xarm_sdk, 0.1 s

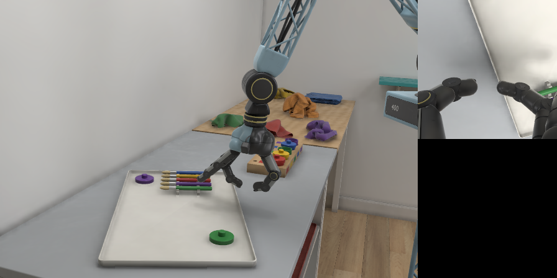R 632 27 64, 4 -3 -100, 86 -51 5, 29, tips 0 -28 158, 30 123 158, 0 25 160, -30 125 157. Base. Camera 962 1182 510, -18 -95 -25, -98 18 4
arm.set_servo_cartesian([631.6, 27.1, 63.6, 177.0, 0.5, 59.6])
arm.set_gripper_position(163)
arm.move_thumb(0.0, -27.5, 158.1)
arm.move_index(30.3, 123.3, 158.3)
arm.move_middle(0.0, 25.1, 160.2)
arm.move_ring(-30.3, 124.6, 157.0)
base.move(0.0, 0.0, 0.0)

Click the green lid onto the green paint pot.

arm.set_servo_cartesian([665.0, 82.7, 61.5, 176.9, -0.2, 59.6])
arm.set_gripper_position(166)
arm.move_thumb(0.0, -27.4, 158.2)
arm.move_index(30.3, 124.9, 156.7)
arm.move_middle(0.0, 24.8, 160.0)
arm.move_ring(-30.3, 124.8, 157.4)
base.move(0.0, -0.1, 0.0)
